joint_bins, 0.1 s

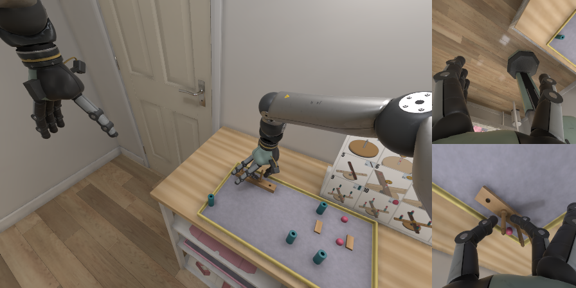R joints 103 9 -122 65 -67 23 39, 644 -104 58, 0 0 -100, -32 95 0, 21, tips 0 -20 145, 23 102 129, 0 18 147, -23 103 129. L joints -15 143 25 103 -76 49 -141, 470 367 355, 0 0 -100, 0 -100 0, 126, tips 0 76 145, 23 -74 147, 0 -74 147, -23 -74 147. Torso joints 727. Base. Camera 140 11 614, 77 9 -64, 11 -99 0

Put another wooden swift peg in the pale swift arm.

128 128 128 128 128 128 128 43 128 128 128 128 128 128 128 128 128 128 128 128 128 128 128 128 128 128 128 255 128 128 128 128 128 128 128 128 128 128 128 128 128 128 128 128
